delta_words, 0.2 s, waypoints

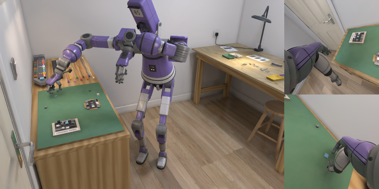R -604 737 1465, 0 100 0, -73 0 -69, 12, tips 18 28 106, 18 66 108, 7 44 74, -10 40 66. L -114 516 1228, 0 100 0, 31 0 95, 96, tips 15 12 123, 21 -106 124, 4 -106 125, -13 -107 122. Base. Camera 766, 0 46 89, 100 0 0

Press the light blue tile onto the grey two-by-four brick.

R right 2 down 8 near 9 cw 1 close 1t499501501i500500500m500501499r500500500 L right 0 B500500500
